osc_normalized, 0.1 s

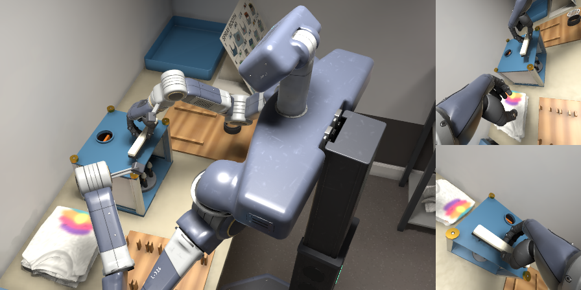R 505 -53 1055, 0 -1 -100, 98 18 0, 16, tips 15 30 124, 24 61 125, 6 60 125, -10 43 56, -22 42 51. L 434 209 1083, 0 0 -100, -78 63 0, 34, tips 15 -22 124, 21 -71 125, 4 -71 125, -12 -72 121, -27 -73 109. Base. Camera -188 720 2055, 34 -61 -72, -87 -48 0

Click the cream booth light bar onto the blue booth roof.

[-0.001, 0.000, -0.035, 0.000, 0.000, 0.000, 0.97, 0.000, 0.000, 0.000, 0.000, 0.000, 0.000, 0.000, 0.000, 0.000, 0.000, 0.000, 0.000, 0.000, 0.000, 0.000, 0.000, 0.000, 0.000, 0.000, 0.000, 0.000, 0.29, 0.000, 0.000, 0.000, 0.000, 0.000, 0.000, 0.000, 0.000, 0.000, 0.000, 0.000, 0.000, 0.000, 0.000, 0.000, 0.000, 0.000, 0.000]
